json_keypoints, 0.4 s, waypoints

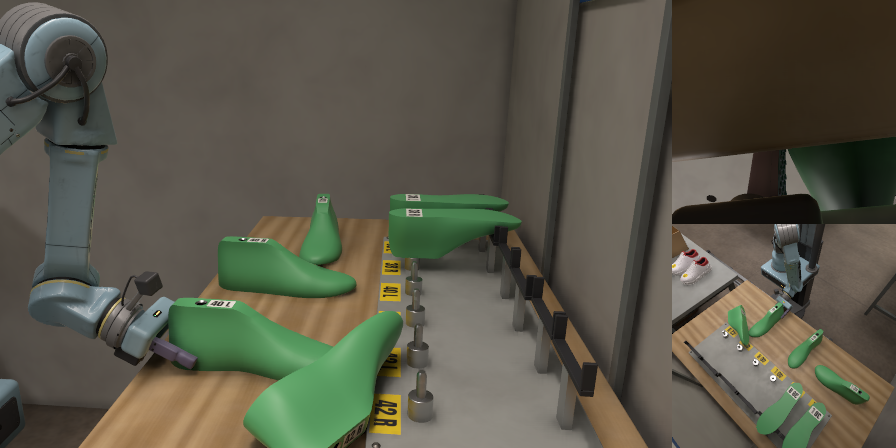R 411 249 20, 90 -5 -44, 6 100 0, 65. Base. Camera 688 -452 433, -10 95 -29, 99 10 0
{"arm": {"points": [302.8, 255.1, 72.7, 408.0, 206.2, 20.3, 413.1, 291.2, 20.3]}, "base": [0.0, 0.0, 0.000]}

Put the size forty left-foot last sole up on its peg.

{"arm": {"points": [305.0, 255.8, 78.5, 409.6, 210.2, 25.6, 415.1, 285.4, 25.3]}}
